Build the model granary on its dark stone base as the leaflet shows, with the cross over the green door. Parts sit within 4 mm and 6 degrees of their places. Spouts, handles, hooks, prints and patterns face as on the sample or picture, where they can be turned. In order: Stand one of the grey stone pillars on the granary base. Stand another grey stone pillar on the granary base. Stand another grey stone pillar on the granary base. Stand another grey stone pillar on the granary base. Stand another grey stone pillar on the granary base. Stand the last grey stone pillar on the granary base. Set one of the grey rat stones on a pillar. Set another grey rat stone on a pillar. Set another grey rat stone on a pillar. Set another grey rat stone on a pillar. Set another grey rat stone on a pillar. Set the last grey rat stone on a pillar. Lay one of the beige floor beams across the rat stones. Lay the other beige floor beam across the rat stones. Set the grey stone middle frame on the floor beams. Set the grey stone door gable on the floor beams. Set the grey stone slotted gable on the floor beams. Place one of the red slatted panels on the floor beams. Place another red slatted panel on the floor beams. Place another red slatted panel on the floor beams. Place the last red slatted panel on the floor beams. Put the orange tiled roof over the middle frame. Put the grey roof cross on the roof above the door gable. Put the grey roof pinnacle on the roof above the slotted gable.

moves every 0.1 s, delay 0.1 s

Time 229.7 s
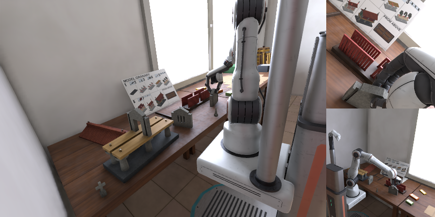C522 R579589521497600501420497560014t521549676i534583678m509584678r486558582l469559574e579485415

R493459495r500502498l500501499
R483458488500498500500
R469468480500496500500
R458478473500494500500
R455481471500492500500
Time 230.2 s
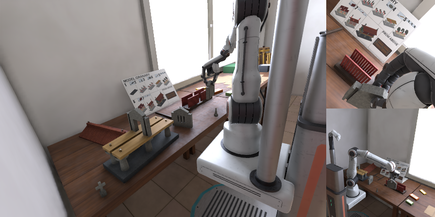C522 R569572515497600502418497557014t521549676i534584678m509584678r486560580l469560573e575483405

R457483471499490501500
R456484471499489501500
R457484471500488501500
R457483470499488501500
R457483470499488501500
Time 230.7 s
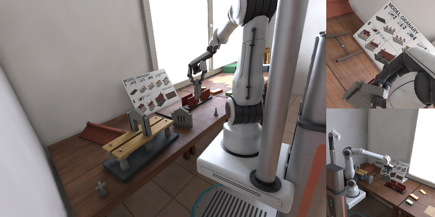C522 R545564499498600501408497539014t521549676i535584678m509584678r486560580l469560573e572483389

R457483469499488501500
R459484468499488501500
R460484467499489502500
R460483466500489502500
R461483466499488501500
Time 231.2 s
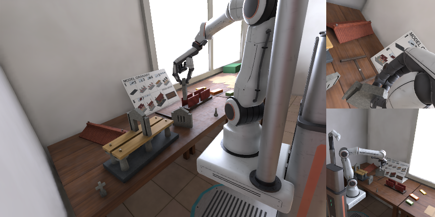C522 R522555482498600501402498519014t521549676i535584678m509584678r486560580l469560573e576485380

R461483465499488501500
R463484465499488502500
R463483464499488502500
R463483462499488501500
R464483462499489501500
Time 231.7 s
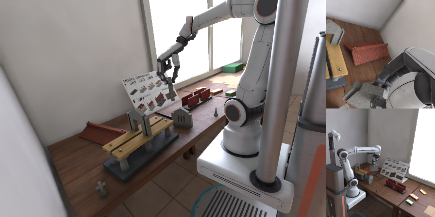C522 R501547462498600500400498496014t521549676i535584678m509584678r486560580l469560573e583486377

R466483462499489502500
R466483461499488502500
R467483461499488502500
R467483459499488502500
R469483459499489501500t505530489i496485494r499501499
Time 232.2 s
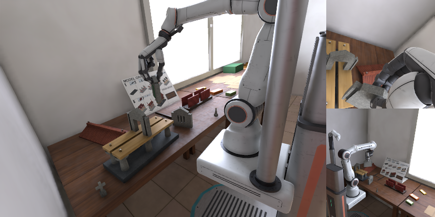C522 R482539440498600499404498474014t521549676i535584678m509584678r486560580l469560573e587486382

R469483458499489501500
R470483458499488502500
R471483458499488502500
R472483457499489501500
R473484456498489501500
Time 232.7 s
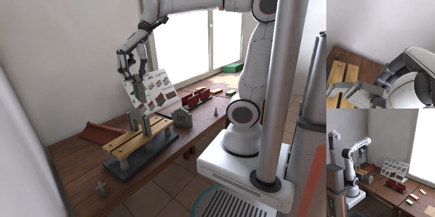C522 R465531417499600500412499453014t522549676i533584678m509584678r485561579l469560572e585484391

R474484455498488502500
R474486455499488502500
R474491454499489501500
R474501454498489501500
R476514458498489501500
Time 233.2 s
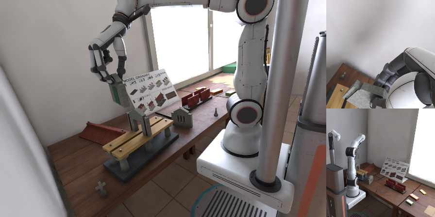C522 R451525392499600499424499435014t522549676i533584678m509584678r485561579l469560572e574483397

R480527466499490501500
R485539474499492502500
R491547485498495502500
R496550494498497501500
R498546498499499501500
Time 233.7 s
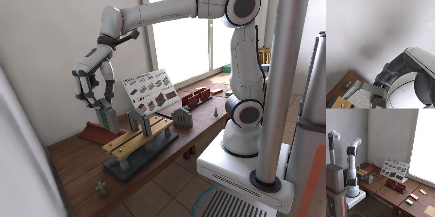C522 R442545377499600498434498425014t522549676i533584678m509583678r485561579l469560572e564483398

R500534500
R501520501
R501507502t503530489i498484494m499486494r500501500
R501500501
hold
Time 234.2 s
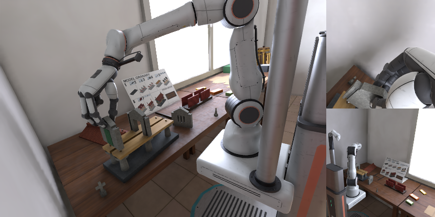C522 R442559377498600497435497424014t522549676i534584678m509584678r486561579l469560572e563484398

hold
hold
R501497501
R502497501
R502497501
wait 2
R501499501
R502501501500498500500
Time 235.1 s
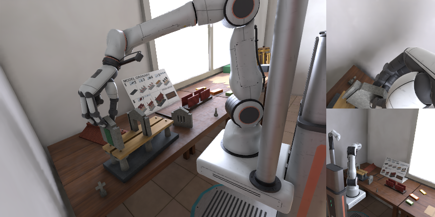C522 R442559377498600497435497424014t522549676i534584678m509584678r486561579l469560572e563484398

R502503500
R502503500501499501500
R502502500
R501502500
R501502500
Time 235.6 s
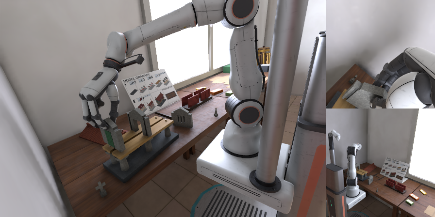C522 R442561377497600498436497423014t522549676i534584678m509584678r486561579l469560572e563484398

R501502501
R502502501
R501502501
R501502500
R501501500
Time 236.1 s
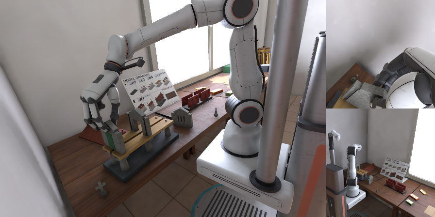C522 R442563377497600498436497423014t522549676i534584678m509584678r486561579l469560572e563484398

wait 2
R501500500t502521493i498489496m499490495
Rt500506498i499497499m500497499
Rt500499500i500501500m500501500
Rt500499500i500501500m500501500
Rt500499500i500502500m500502500
R502499501t500498500i500502500m500502500
R502490501t500494500i500506500m500507500r500499502l500499502
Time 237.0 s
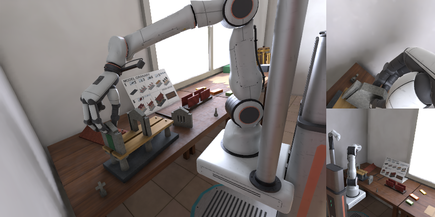C522 R442564377497600498436497423018t522546677i534586678m509586679r486561579l469560572e562484398

R502478501t500490500i500510500m500510500r500498506l501497504
R505466503t500493500i500508500r500498504l501497508
R512462505500499500500r500498508l501499504
R527473511500498500500m500501499r500500506l500500502
R540492517500498499500r500500505l500500502
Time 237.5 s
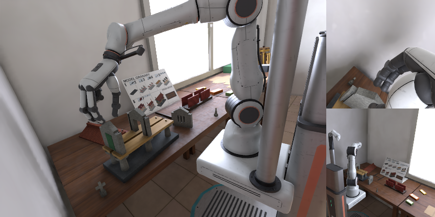C522 R444552378497600498437497423038t522537677i534596678m509596679r486558586l469557579e566483398

R546504521500498499500r500500503
R546509523500497499500r500500503l501500502
R545511525500497499500r500499502l501500502
R544511527500497498500r500499502l501500502
R542511530
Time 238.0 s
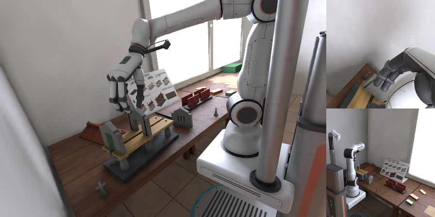C522 R468552389496600497440495420038t521537677i534596678m509596678r486558592l469557582e586484394

R539511532501497498500l500499502
R538511534501497497500
R536511536501497497500
R533512538501497497500l501500501
R532512540500497497500
